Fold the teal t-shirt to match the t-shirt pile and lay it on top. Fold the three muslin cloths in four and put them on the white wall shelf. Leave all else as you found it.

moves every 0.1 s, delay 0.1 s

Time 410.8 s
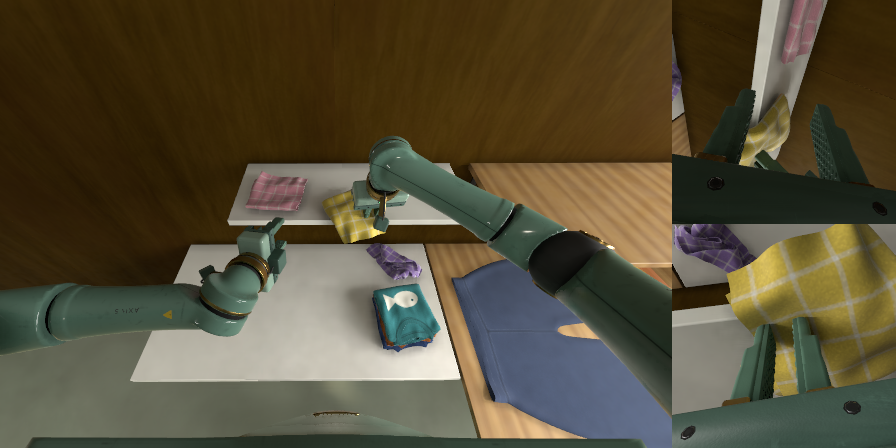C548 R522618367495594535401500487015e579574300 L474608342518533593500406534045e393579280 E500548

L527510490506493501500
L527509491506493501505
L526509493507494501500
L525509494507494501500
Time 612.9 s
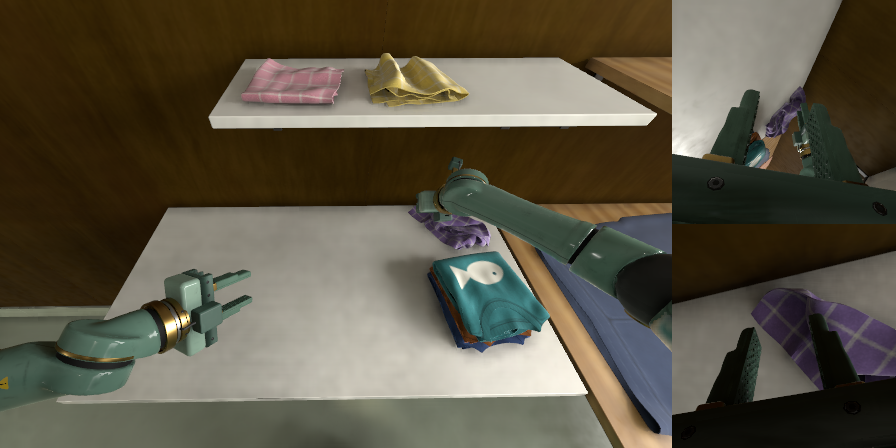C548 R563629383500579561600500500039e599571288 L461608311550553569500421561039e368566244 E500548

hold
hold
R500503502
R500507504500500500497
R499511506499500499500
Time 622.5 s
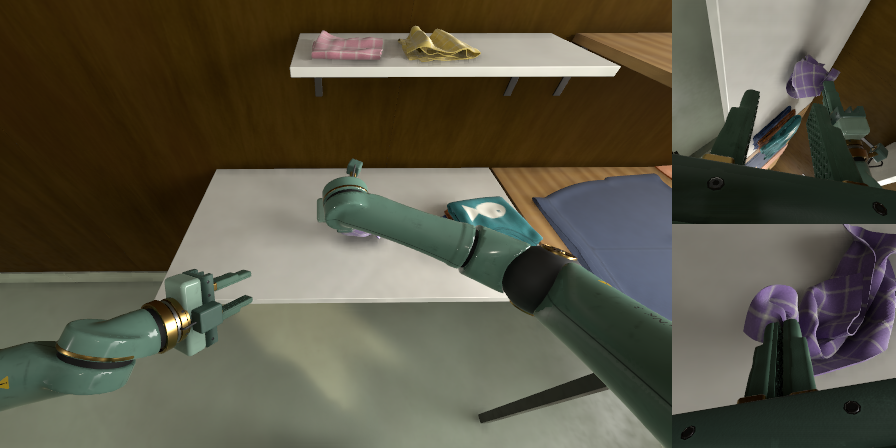C548 R504617365500577564600500500002e569577296 L461608311550553569500421561039e368566244 E500548

hold
hold
hold
hold
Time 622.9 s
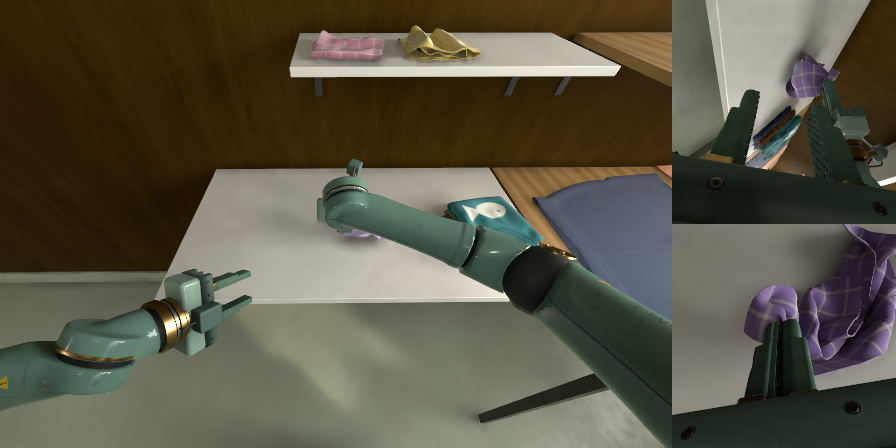C548 R504617365500577564600500500002e569577296 L461608311550553569500421561039e368566244 E500548

hold
R500496499 L500497499
R500490500e499492498 L500491499e501495496
R500482500e498483495 L500482500e502489493
R500475499e497476494 L500475499501500500500e502484492
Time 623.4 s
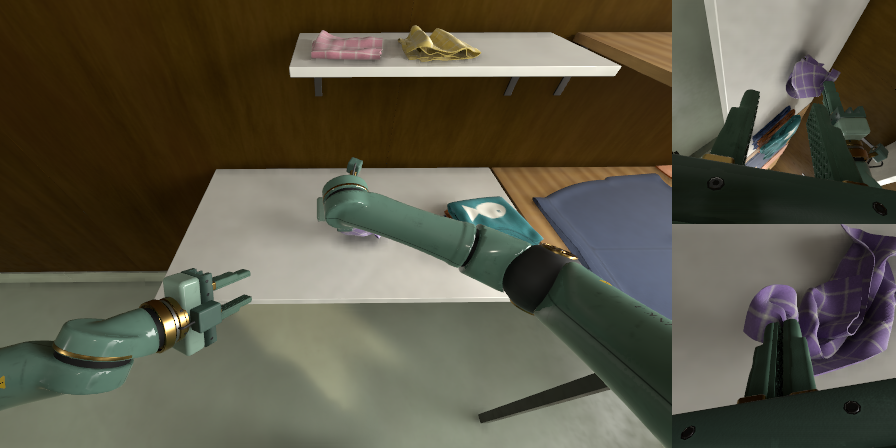C548 R504616366500577564600500500002e568576296 L460608312550553569500421561039e368565243 E500548

R500471498501500500500e498475495 L501472499e502481494
R500472500e498475495 L501473500e502481495
R501477500e497476495 L500477500e502481495
R501479500e497477495 L499479499e502481495
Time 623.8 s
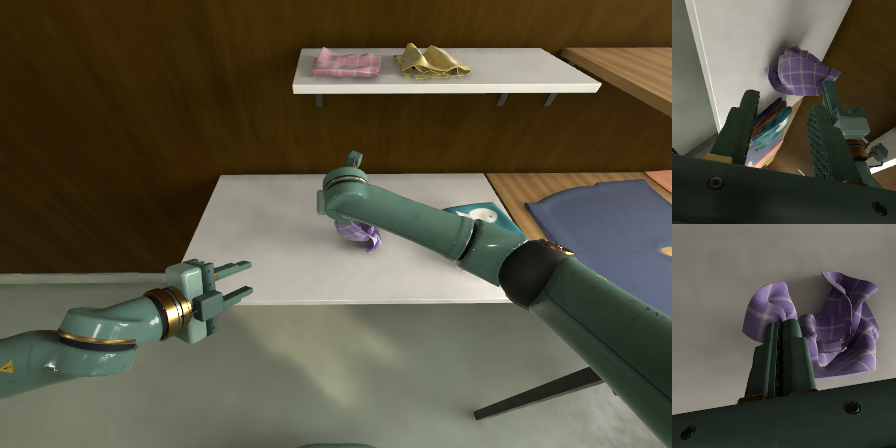C548 R504614370500577564600500500002e567575297 L461606316550552569500420560039e369567245 E500548

R500478499e497477495 L500478499e502481496
R500479499e497477495 L501478500e502482496
R500479499e497477495 L500479500e502482496
R500480500e496477495 L500480500e502482496
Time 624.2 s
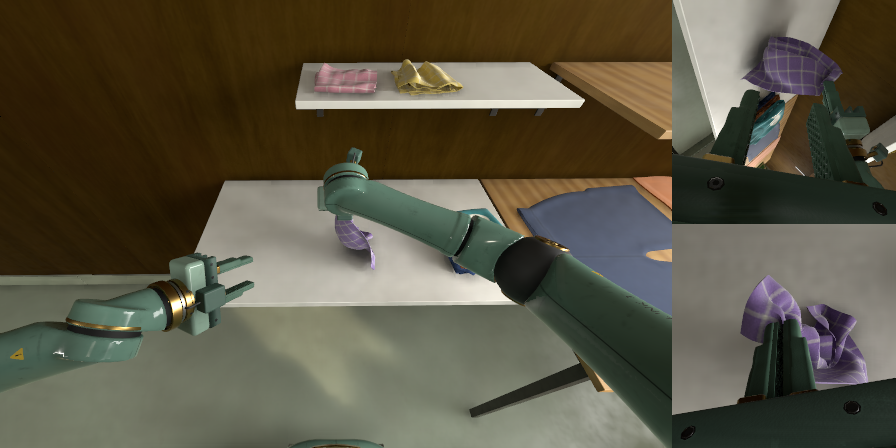C548 R505615373500577564600500500002e566575299 L461607319550552569500420560039e370568246 E500548

R500484500e496479495 L500485500499500500500e503484495
R500492500499500500500e497488496 L500492500e503491496
R500499499
hold
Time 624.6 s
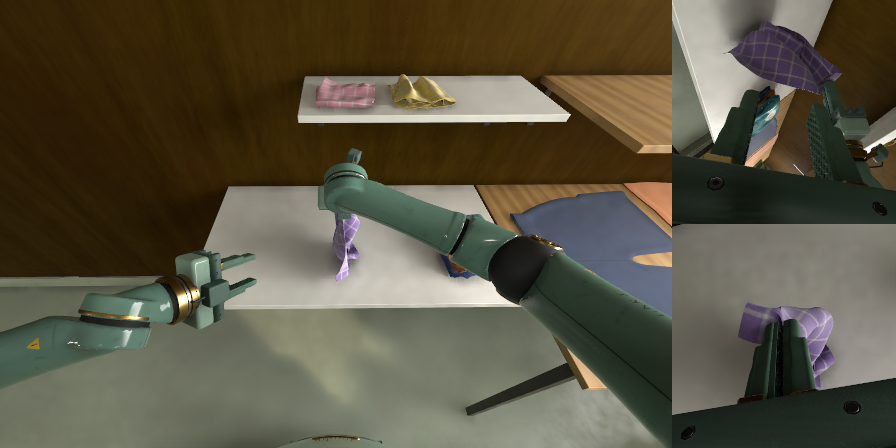C548 R504618375500577564600500500002e564577299 L461609321550553568500421561039e371572247 E500548

hold
hold
hold
hold
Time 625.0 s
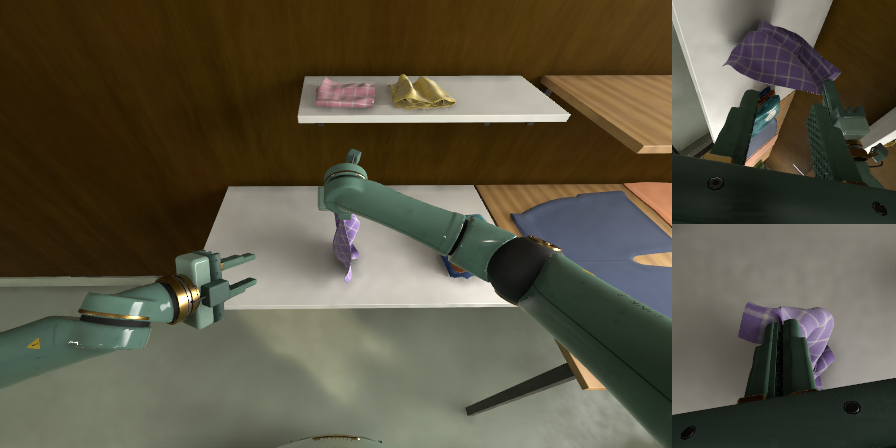C548 R504617375500577563600500500002e565577299 L461609321550553568500421561039e371571247 E500548

R502493498 L500500500502500500500
R503485495 L500501501505501500500
R504476491499500500500 L501502502508501499500
R504470489 L501504503510501499500
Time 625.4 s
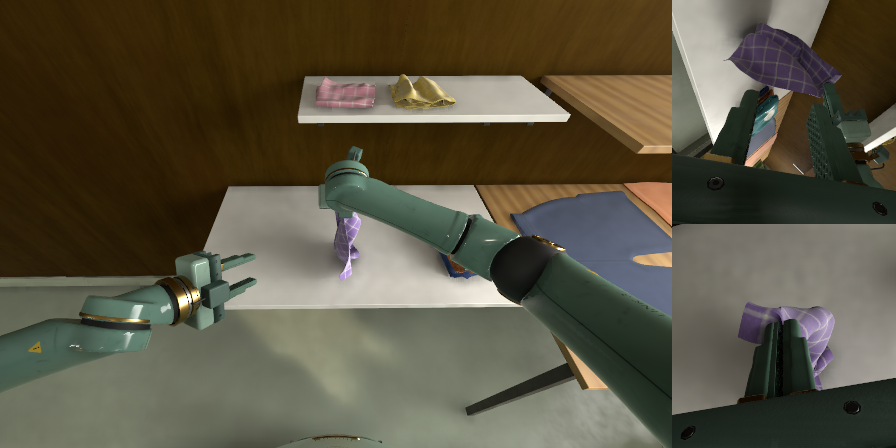C548 R505614374500577564600500500002e567576299 L460609321551550570500418557039e371573245 E500548

R505467489 L501505504511501499500
R505467490498501500500 L501506504512502499500
R505466490 L502507504511502499500
R504466490498500500500 L502508504511502499500
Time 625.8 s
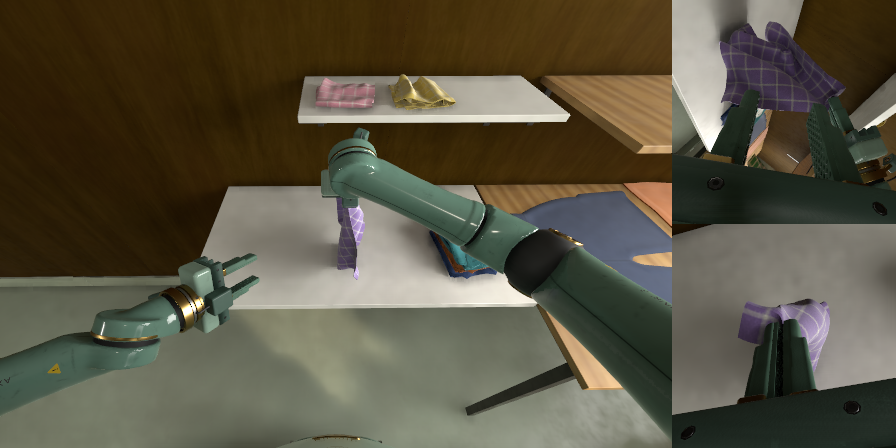C548 R507600369500578562600500500002e570572301 L461611323553537576500410544039e374579240 E500548

R504466491 L503509504511502500500
R504465492498500500500 L504510504511502500500
R504466492 L505511504512502499500
R504466492498501500500 L505512504511502499500
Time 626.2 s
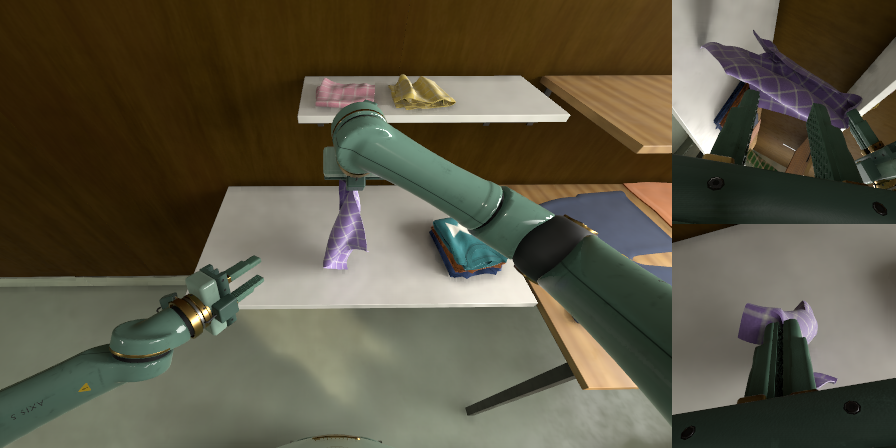C548 R509586366499579561600500500002e571567303 L462615325556524579500404529039e381589233 E500548

R503472494 L504511503509502499500
R502479496 L503508502506501500500
R501489498499500499500 L501505501503500500500
hold
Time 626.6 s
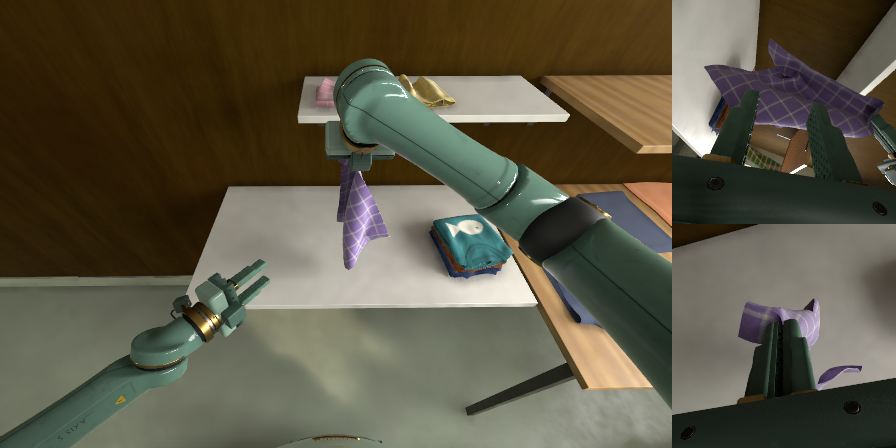C548 R510576363500580560600500500002e571562305 L464620327557515580500402518039e389597226 E500548

hold
hold
hold
hold
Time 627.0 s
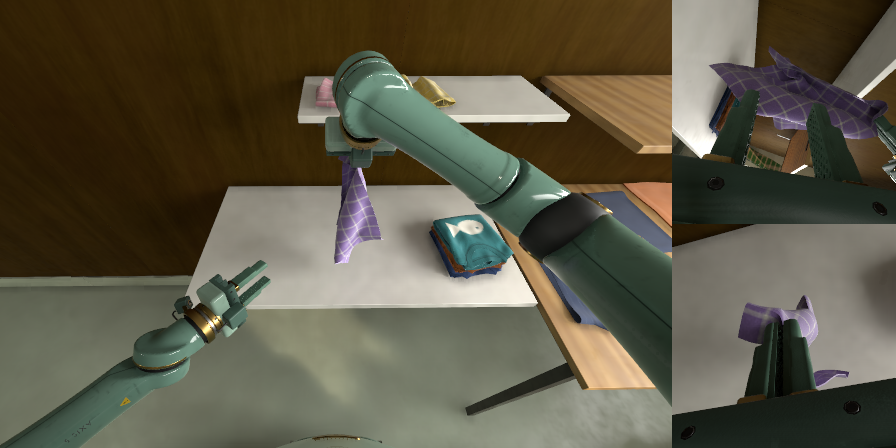C548 R510576363500581559600500500002e571562305 L464620327557514581500402517039e389597226 E500548

L500498498
hold
hold
hold
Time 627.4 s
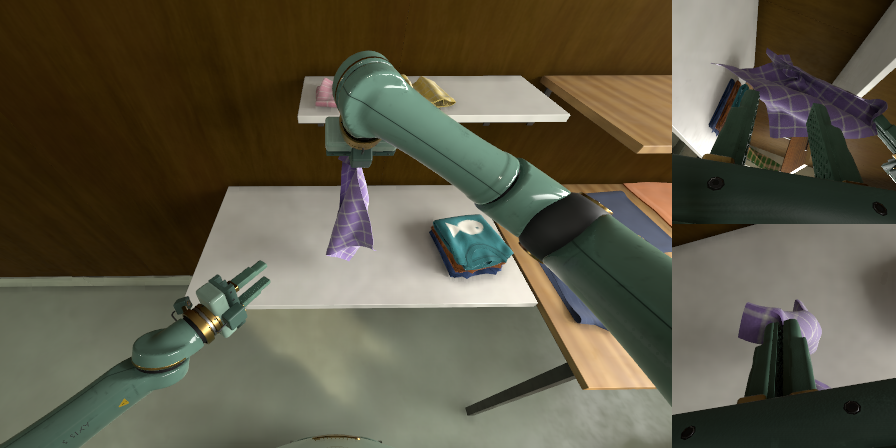C548 R510576363500581559600500500002e571562305 L463619326557514581500402518039e389597226 E500548

hold
hold
hold
hold
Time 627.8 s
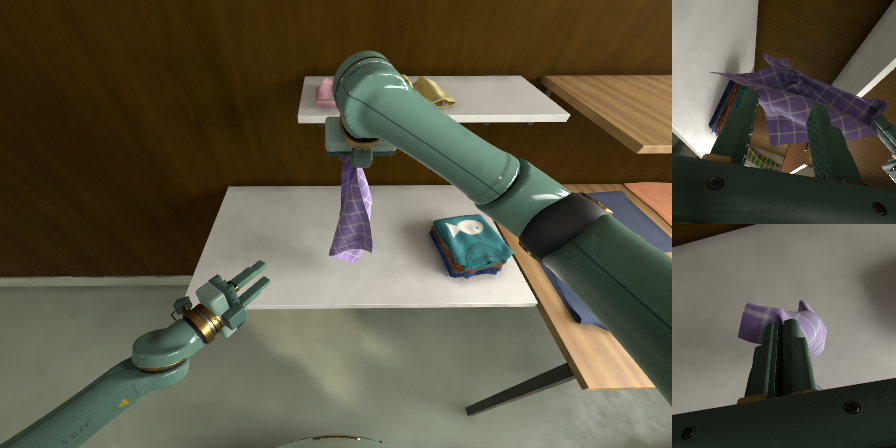C548 R510576363500581559600500500002e571562305 L463619326557514581500402517039e389597226 E500548

hold
hold
hold
hold
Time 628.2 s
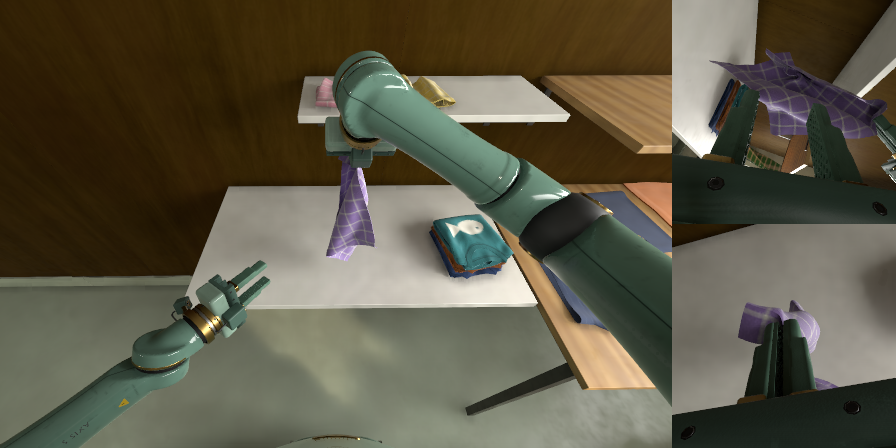C548 R510576363500581559600500500002e571562305 L463619327557514581500402517039e389597226 E500548

hold
hold
hold
hold
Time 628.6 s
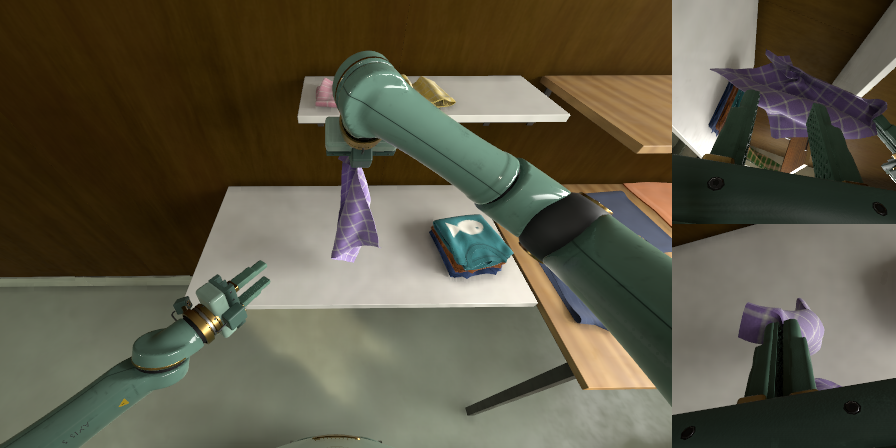C548 R510576363500581559600500500002e571562305 L463619327557514581500402517039e389597226 E500548

hold
hold
hold
hold
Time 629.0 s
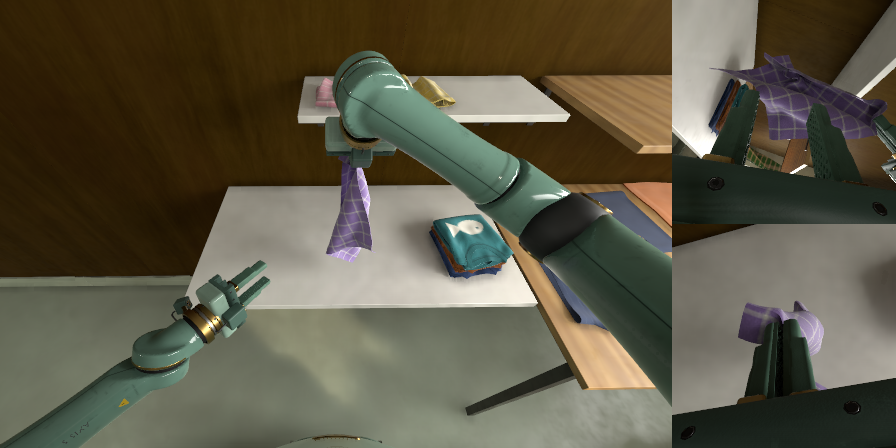C548 R510576363500581559600500500002e571562305 L463619327557514581500402517039e389597226 E500548

hold
hold
hold
hold
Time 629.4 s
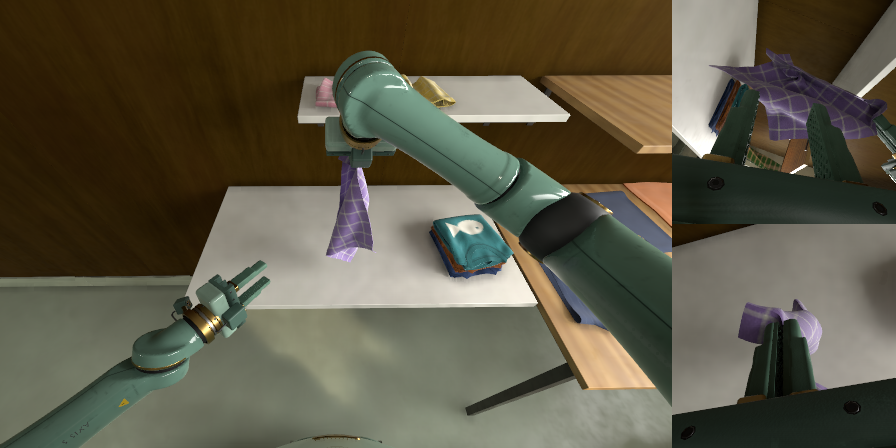C548 R510576363500581559600500500002e571562305 L463619327557514581500402517039e389597226 E500548

hold
hold
hold
hold
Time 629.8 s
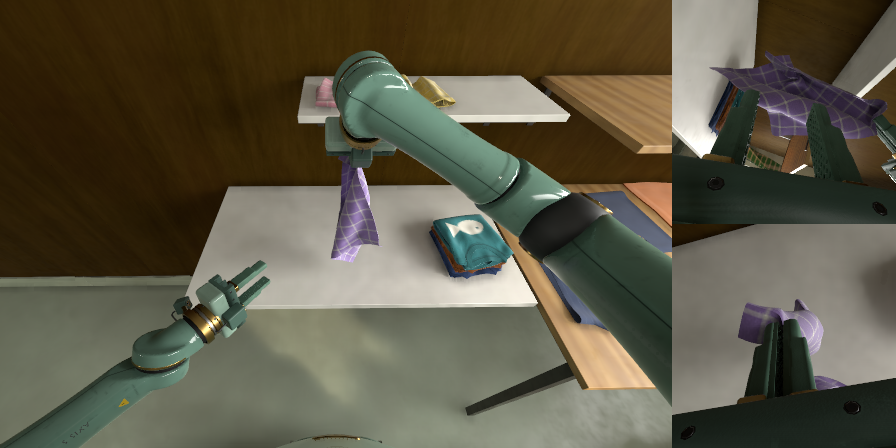C548 R510576363500581559600500500002e571562305 L463619326557514581500402517039e389597226 E500548

hold
hold
hold
hold
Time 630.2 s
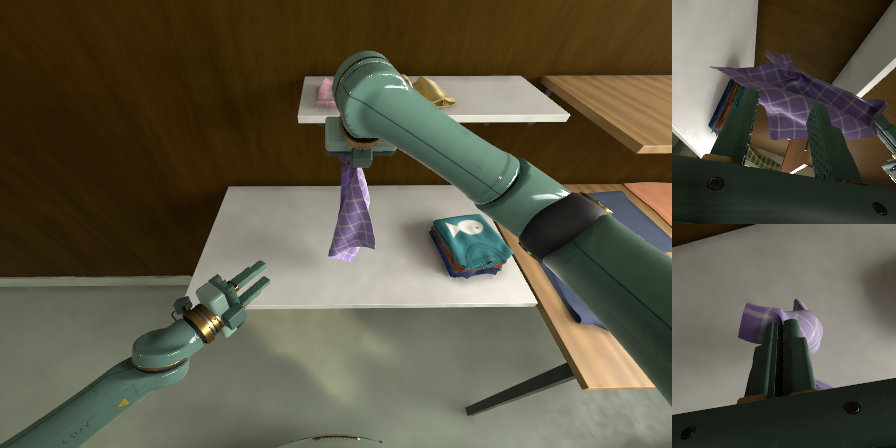C548 R510576363500581559600500500002e571562305 L463619326557514581500402517039e389597226 E500548

hold
hold
hold
hold
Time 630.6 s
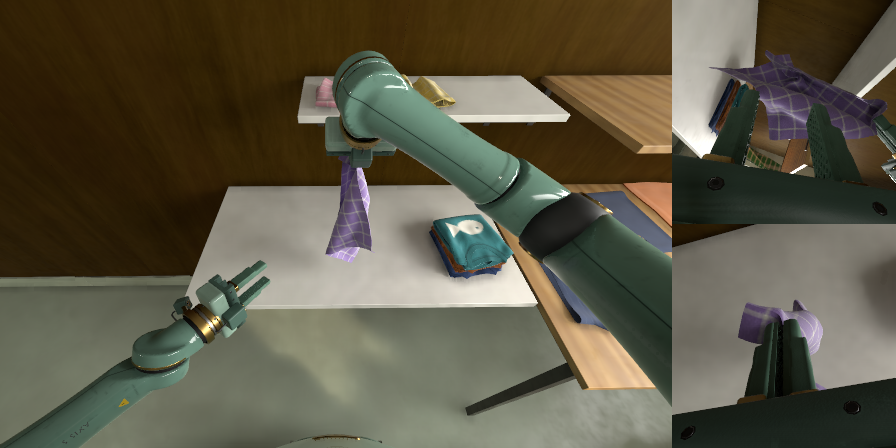C548 R510576363500581559600500500002e571562305 L463619326557514581500402517039e389597226 E500548

hold
hold
hold
hold
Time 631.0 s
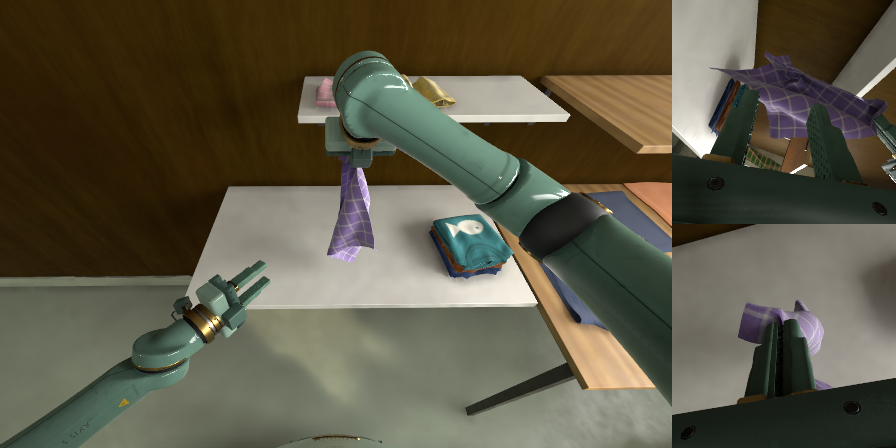C548 R510576363500581559600500500002e571562305 L463619327557514581500402517039e389597226 E500548

hold
hold
hold
hold
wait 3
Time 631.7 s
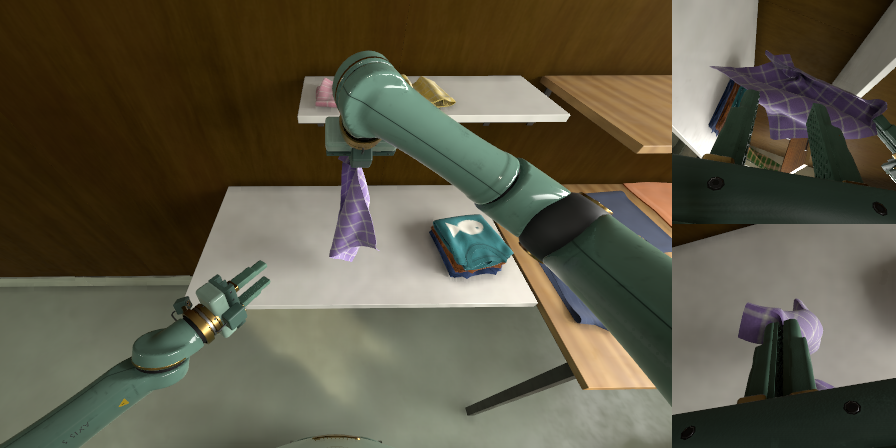C548 R510576363500581559600500500002e571562305 L463619327557514581500402517039e389597226 E500548

hold
hold
hold
hold
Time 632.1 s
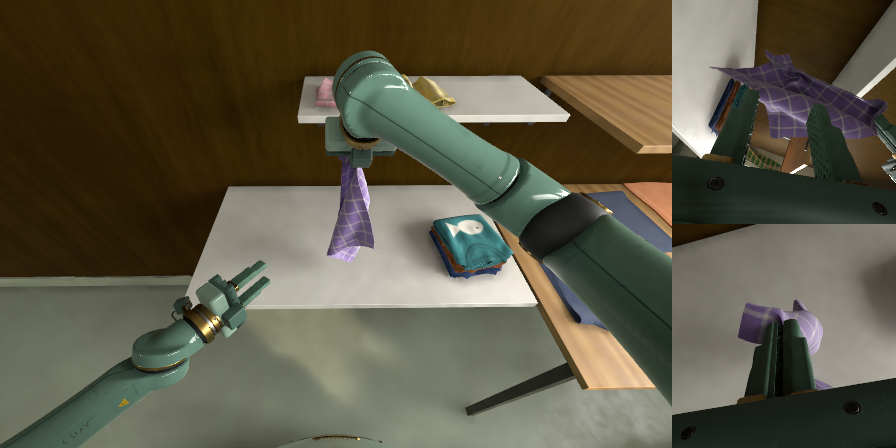C548 R510576363500581559600500500002e571562305 L463619326557514581500402517039e389597226 E500548

hold
hold
hold
R501499499500502501500 L502499500499499498503
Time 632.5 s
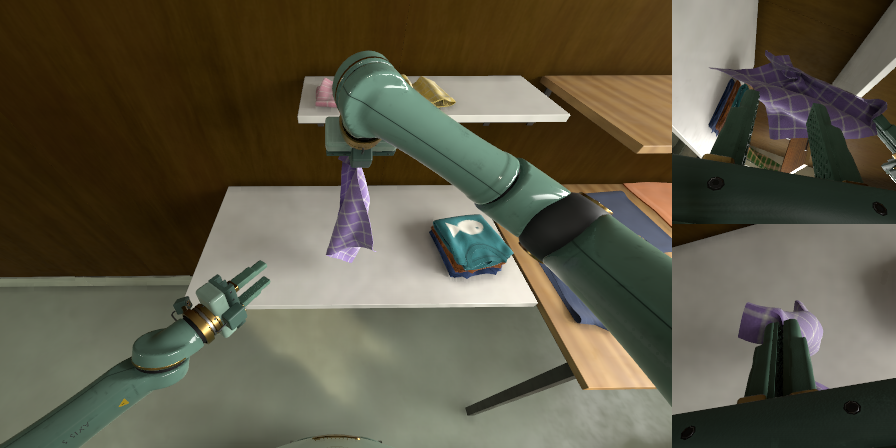C548 R510576363500581559600500500002e571562305 L463619326557514581500402517039e389597226 E500548

R502499499499505501500 L504499500497498495500
R503499500498508502500 L507498500494496492500
R503500500497510502500 L508498499492495490500
R503500500497512502500 L509497499491495490500
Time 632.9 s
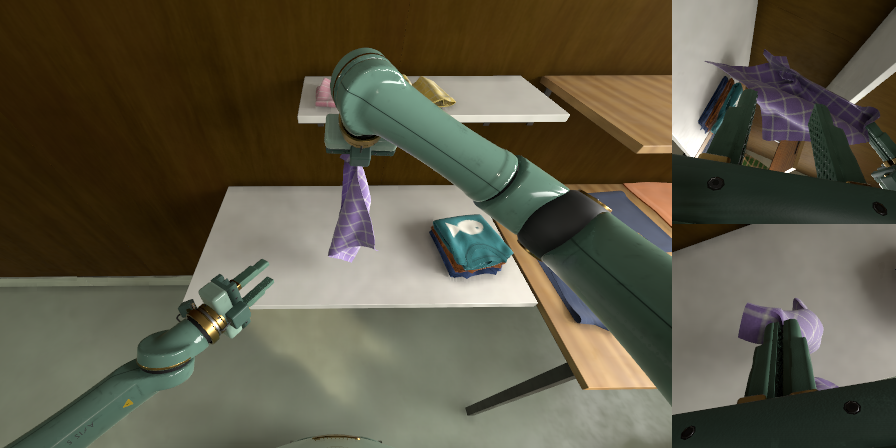C548 R511576363504582557599502490002e570561305 L466619327555515582489404525042e390598226 E500548

R504500499497512502500 L509497499491495489503
R504499499497512502500 L509497500491495489500
R504499499497512502500 L509498500491495489500
R504499500497511502500 L510497500491495489500
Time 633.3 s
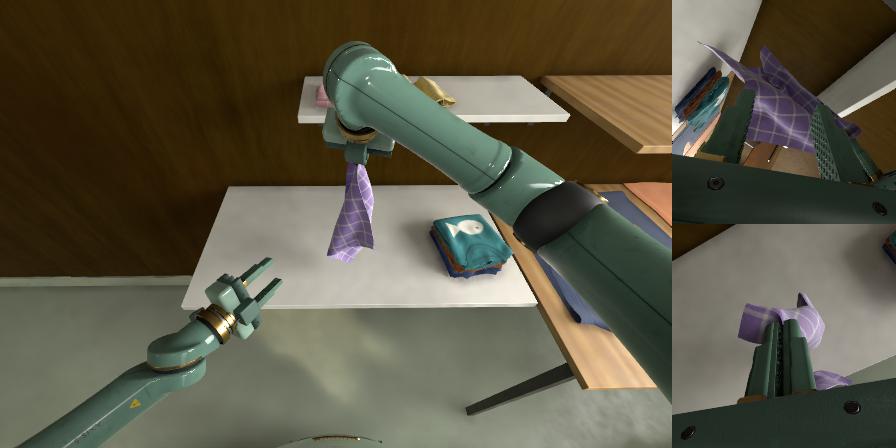C548 R513576363511585552596504473002e567558307 L469618327551517584472411535045e393600227 E500548

R504500500497511502500 L510497499491495489503
R504500499497512502500 L509497499491495489500
R504500499497512502500 L509497499491495489500
R504499500497511502500 L509497499491495489500
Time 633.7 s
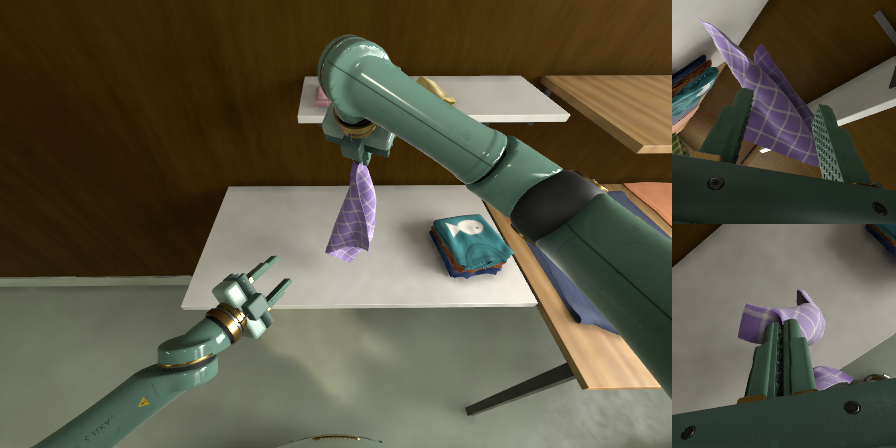C548 R514576363517587546590505457002e566554307 L473617326548520585455422544048e396603228 E500548

R504499500497511502500 L509497500491495490503
R504499500497512502500 L509497500491495490500
R504499499497512502500 L509497500491495489500
R504499499497512502500 L509497499491495489500
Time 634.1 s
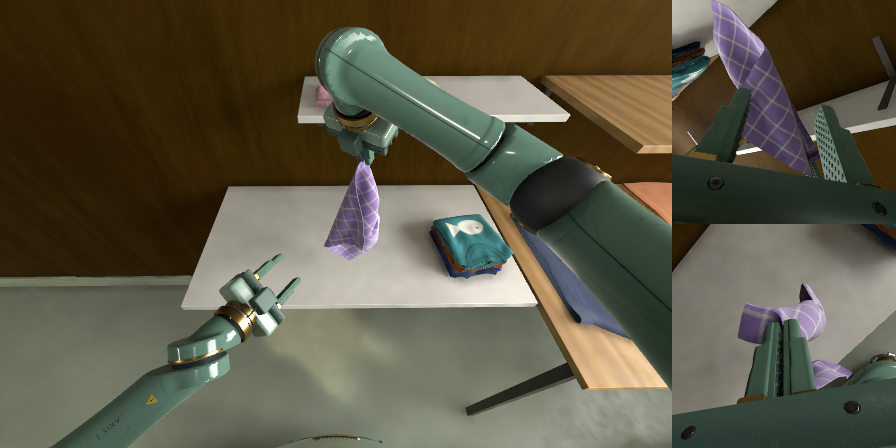C548 R516576363521590539581506442002e564550308 L477616327546524586441436550051e401606228 E500548

R504499499497512502500e499485502 L509497499491495489503
R504500500497511502500e499485502 L509497499491495489500
R504499500497511503500 L509497500491495489500
R504499500497512503500 L510497500491495489500e514506501
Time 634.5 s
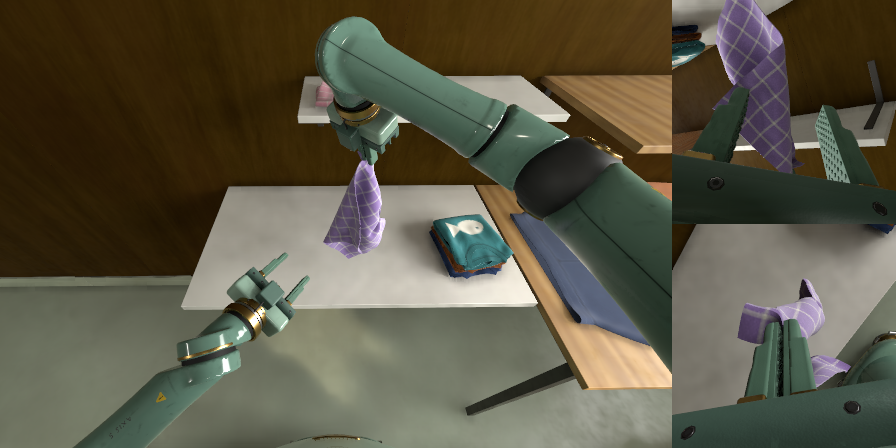C548 R517576363524592531571505429002e564545309 L481615326544528585429453552054e408609227 E500548

R504499499497512502500 L510497500492495489503
R504499499497511502500 L509497499491495489500
R504500499497511502500 L509497499491495489500
R504500500497512502500 L509497499491495489500
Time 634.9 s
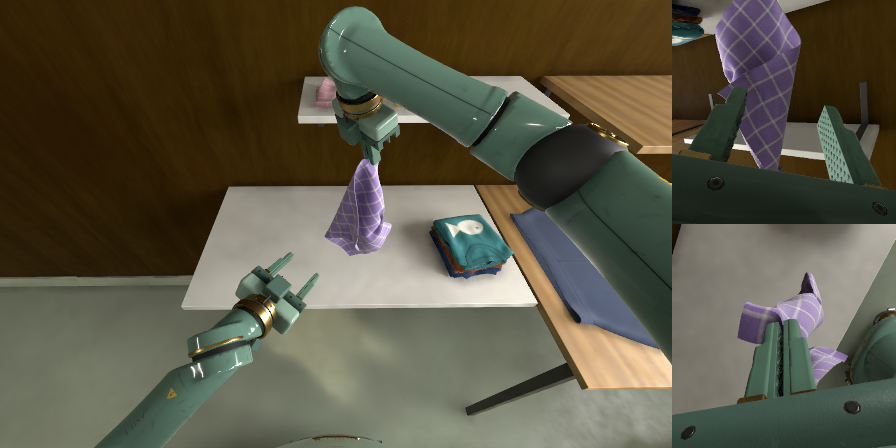C548 R519576363526594523558504418002e562542309 L484614326543532584419473552057e414612227 E500548

R504499500497512502500 L509498500491495490503
R503499500497511502500 L509497500491495490500
R503500499497511502500 L509497499492495490500
R503499499498509502500 L507498499493496491500
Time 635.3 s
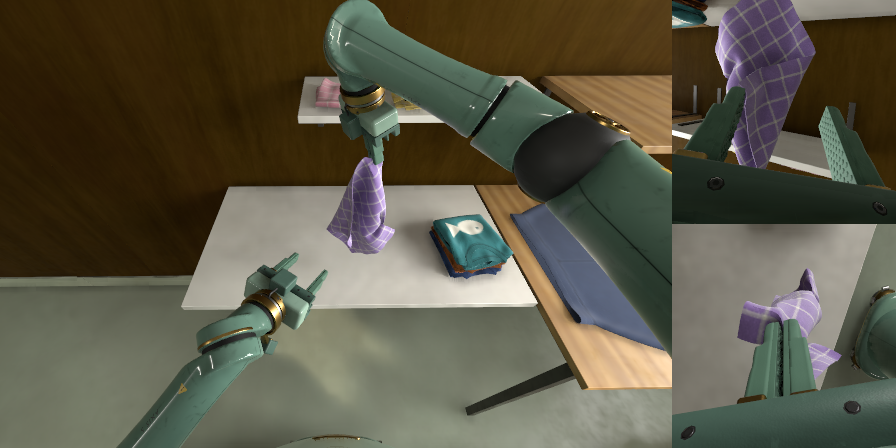C548 R520576363526596514543501410002e560539309 L488613326542536583413492548060e423614226 E500548

R503499499498507502500 L505498499495497493500
R502499500499504501500 L503498500497498496500
hold
hold
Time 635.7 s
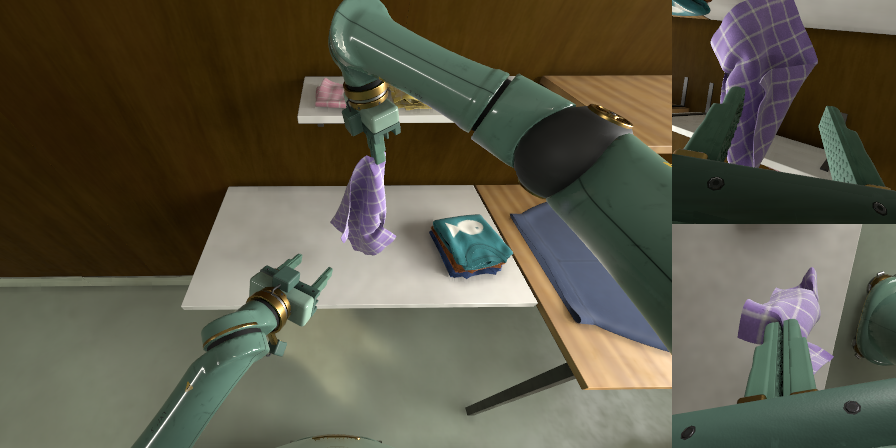C548 R521576363525596511537501407002e560538309 L489613326542538582411500545060e426615225 E500548

L500500499
R500500499
hold
hold
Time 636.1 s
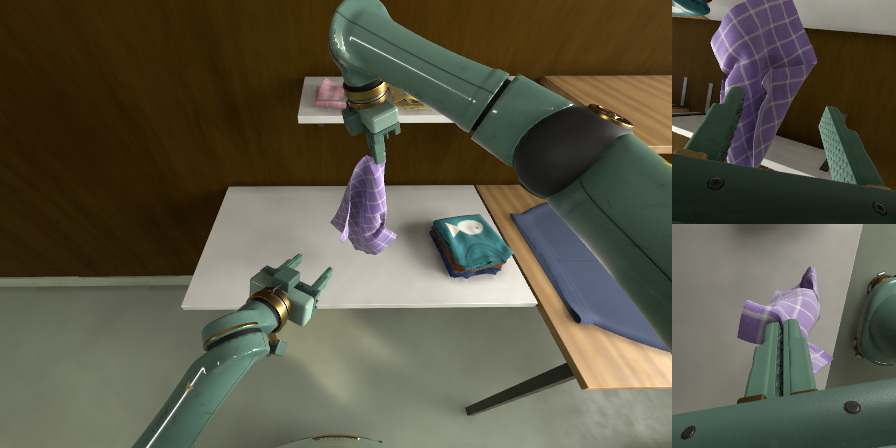C548 R521576363525596511537501407002e560538309 L489613326542538582411500545060e426615225 E500548

hold
hold
hold
hold
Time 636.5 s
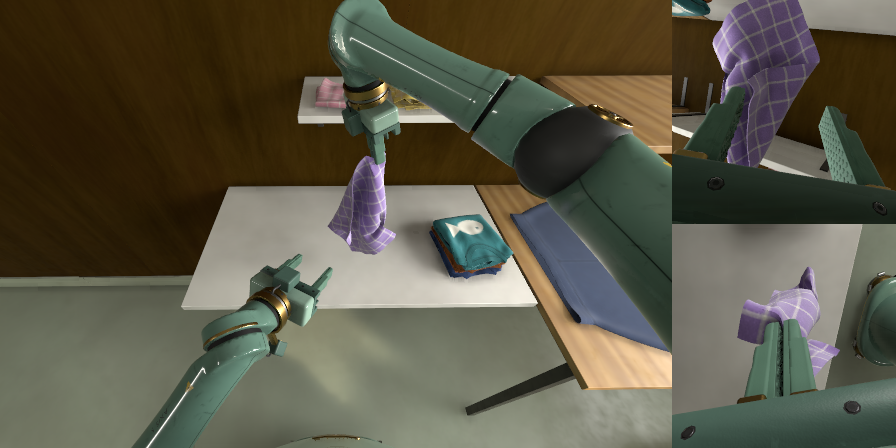C548 R521576363525596511537501407002e560538309 L489613326542538582411500545060e426615225 E500548

hold
hold
hold
hold
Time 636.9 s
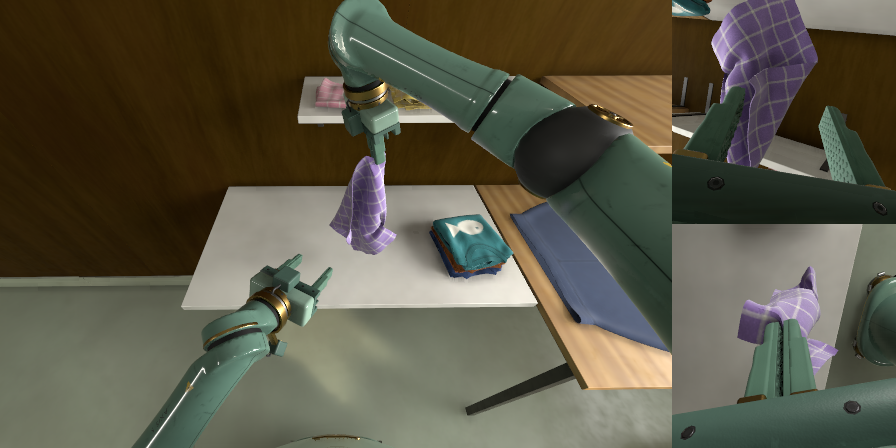C548 R521576363525596511537501407002e560538309 L489613326542538582411500545060e426615225 E500548

hold
hold
hold
hold
